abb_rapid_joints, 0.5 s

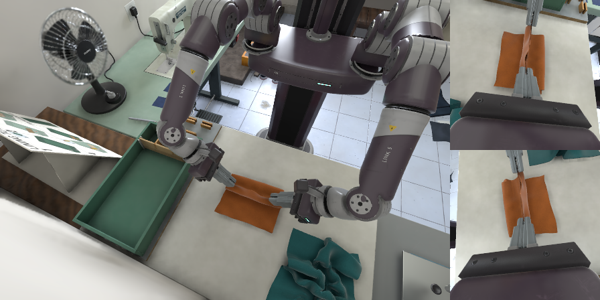R joints 7 51 23 57 -133 -64 -124, 570 -101 73, -1 66 -75, 100 0 -1, 2. L joints 1 51 28 53 -127 -64 -124, 571 37 73, -2 -72 -70, -100 2 0, 2. Torso joints 704. Base. Camera 814 15 657, -49 -25 -84, -39 92 -4
T_ROB_R: MoveAbsJ [6.7,51.3,23.3,56.9,-133.0,-64.3,-124.2], vmax, fine, tool0;
T_ROB_R: g_MoveTo 2.0;
T_ROB_L: MoveAbsJ [0.9,51.2,27.6,52.6,-127.1,-63.7,-123.5], vmax, fine, tool0;
T_ROB_L: g_MoveTo 2.4;
Set_torso [704.4];
Set_base [0.0,0.0,0.0];

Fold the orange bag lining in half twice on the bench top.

T_ROB_R: MoveAbsJ [6.3,66.5,16.4,43.6,-134.2,-67.0,-120.1], vmax, fine, tool0;
T_ROB_R: g_MoveTo 0.0;
T_ROB_L: MoveAbsJ [0.8,67.5,19.2,39.2,-128.8,-66.5,-118.9], vmax, fine, tool0;
T_ROB_L: g_MoveTo 2.1;
Set_base [-0.1,0.0,0.0];
